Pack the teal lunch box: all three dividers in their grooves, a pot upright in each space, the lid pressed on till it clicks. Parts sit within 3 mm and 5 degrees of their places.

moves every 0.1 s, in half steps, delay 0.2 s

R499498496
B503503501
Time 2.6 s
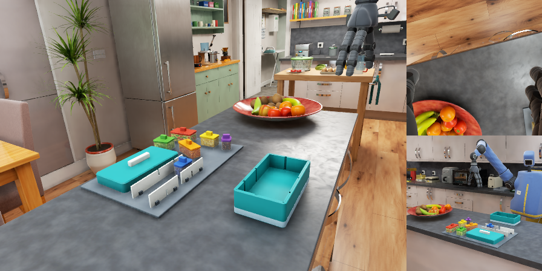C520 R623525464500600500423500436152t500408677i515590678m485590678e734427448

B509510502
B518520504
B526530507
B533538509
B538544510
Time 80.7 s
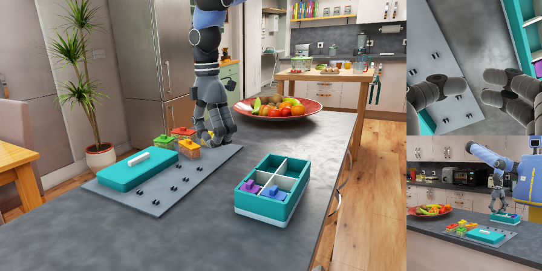C520 R502562413501600497548496412018t500479659i515520660m485519660e593439465

R427500613504550501500e471534493
R427504613504550501500e464536486
R425508613505550503500e452542479
R425510611505550503500e446548472
R430516606504548501500e437556464
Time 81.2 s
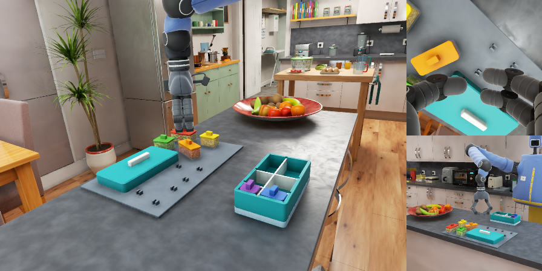C520 R483562444501600497503497400018t500479659i515520660m485519660e587446464

R437520596504544501500e434556457
R448522579506536500500e437558456
R459524558506526500500e447558460
R472526536504518501500e456548466
R486524518504510501500e474536480
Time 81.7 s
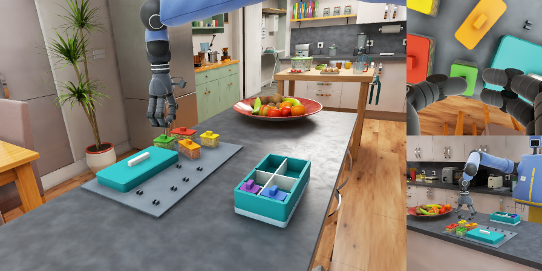C520 R465567470500600498463498407018t500479659i515520660m485519660e573458455

R495514503504504501500
R500504498
hold
hold
hold
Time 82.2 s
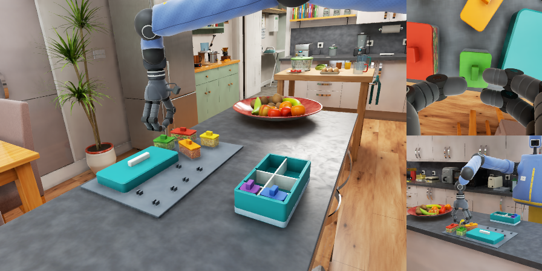C520 R461572476500600500455500411018t500479659i515520660m485519660e568464451

R501506496
R501514496
R501524496
R501530496
R503532495
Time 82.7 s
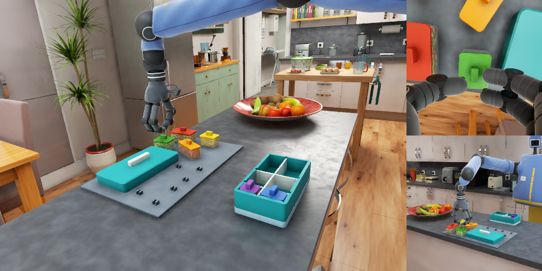C520 R461574476500600500455500411018t500479659i515520660m485519660e568465451

R501524496
R501514496
R501508496
hold
R501500498
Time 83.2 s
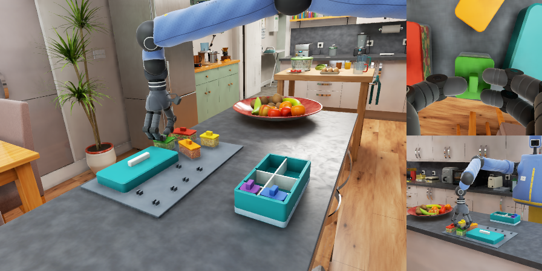C520 R461581476500600500455500411018t500479659i515520660m485519660e567470452

hold
hold
Rt500504500i500496500m500496500
Rt500505500i500495500m500495500
Ri500495500m500495500
Rt500499500i500495500m500495500
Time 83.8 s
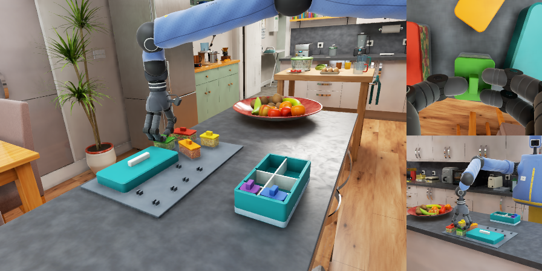C520 R461581476500600500455500411014t500481659i515518660m485517660e567470452

Ri500495500m500495500
Rt500502498i500498499m500498499
Rt500509495i500495497m500495497
Rt500515491i500491494m500492494
R501496498t500515492i500490494m500490494
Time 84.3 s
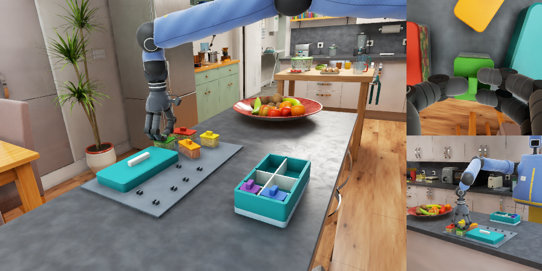C520 R461581475500600500455500411009t500482658i515513660m485512660e567470452

R501486496t500515492i500489494m500489494
R503474495t500514493m500488494
R503452495500502500500
R501436498
R501438498
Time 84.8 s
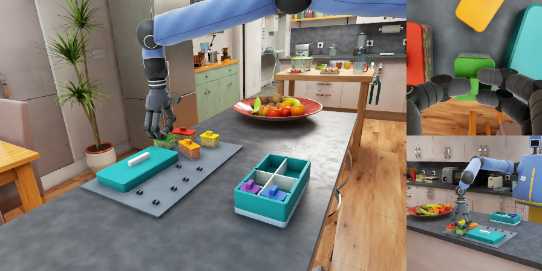C520 R461578476500600500455500411005t500485658i515513659m485513660e568469452

R501456496
R501478496
hold
hold
R505486495500498500500e494494491
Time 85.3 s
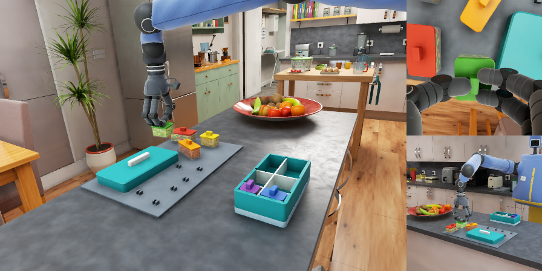C520 R461568475500600500454500411005t500485658i515513659m485513660e569462451

R509474487500494500500e502474493
R525462469500488500500e522452507
R543460450500480500500e541446523
R564460426498468500500e559442539
R578466408498460499500e568448543
